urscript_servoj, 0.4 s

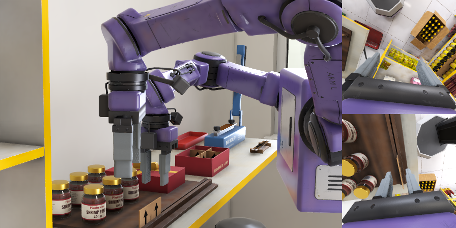R joints 105 43 79 119 -49 -102 34, 414 -111 956, 0 -1 -100, -95 32 0, 35. L joints 164 46 29 115 -21 -94 67, 426 253 1076, 0 0 -100, 0 100 0, 94. Torso joints 721. Base. Camera 294 1179 1290, 6 -99 -14, -100 -7 1
servoj([1.8405, 0.7502, 1.3789, 2.0723, -0.8471, -1.7815, 0.6014]) # right
rq_move(160) # right
servoj([2.8581, 0.7994, 0.5135, 2.0134, -0.3617, -1.6356, 1.1713]) # left
rq_move(0) # left
set_torso([0.721])
set_base([0.000, 0.000, 0.0000])

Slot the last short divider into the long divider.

servoj([1.7477, 0.7424, 1.3418, 2.0739, -0.9898, -1.7023, 0.5824]) # right
servoj([2.8580, 0.8002, 0.5131, 2.0144, -0.3629, -1.6348, 1.1714]) # left
set_base([0.000, 0.000, 0.0005])
